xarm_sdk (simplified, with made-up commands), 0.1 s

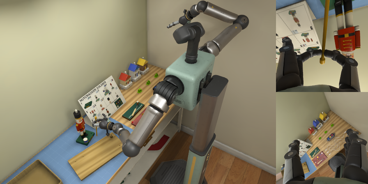R 401 -482 630, 63 -11 -77, -58 -73 -36, 126, tips 0 -75 145, 23 74 147, 0 74 147, -23 74 147. L 606 331 153, 97 1 -26, 6 95 29, 3, tips 0 14 128, 23 -88 141, 0 -7 130, -23 -82 143. Base. Camera -367 1024 1366, 48 -60 -64, -80 -60 -4
right.set_servo_cartesian([401.1, -481.9, 629.6, -154.7, -31.8, -52.3])
right.set_gripper_position(850)
right.move_thumb(0.0, -75.3, 145.1)
right.move_index(23.0, 73.6, 146.7)
right.move_middle(0.0, 73.6, 146.7)
right.move_ring(-23.0, 73.6, 146.7)
left.set_servo_cartesian([605.9, 331.3, 153.2, 131.0, 67.1, 129.4])
left.set_gripper_position(21)
left.move_thumb(0.0, 13.9, 128.0)
left.move_index(23.0, -88.2, 140.5)
left.move_middle(0.0, -6.9, 130.5)
left.move_ring(-23.0, -82.1, 143.1)
base.move(0.0, 0.0, 0.0)

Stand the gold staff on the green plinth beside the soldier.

right.set_servo_cartesian([400.9, -481.8, 629.7, -154.6, -31.8, -52.3])
left.set_servo_cartesian([609.6, 342.1, 160.1, 133.7, 75.3, 140.5])
left.set_gripper_position(0)
left.move_thumb(0.0, 11.3, 126.9)
left.move_index(23.0, -91.4, 138.2)
left.move_middle(0.0, -3.0, 128.6)
left.move_ring(-23.0, -81.8, 143.3)
base.move(-0.1, 0.0, 0.0)
